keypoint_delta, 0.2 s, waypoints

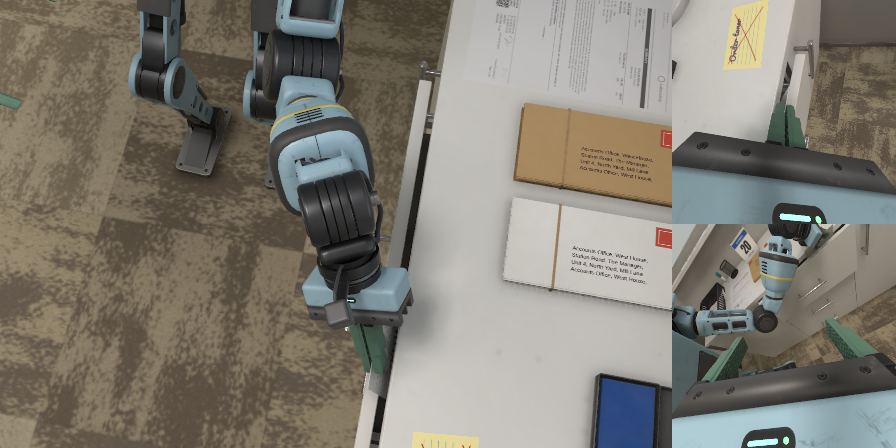R -331 720 480, 83 54 -9, -36 40 -84, 110. L 43 928 186, 22 76 -62, -90 40 17, 2. Camera 945, 0 93 36, 100 0 0

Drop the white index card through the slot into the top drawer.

R500500500 L500500500496501501504497499
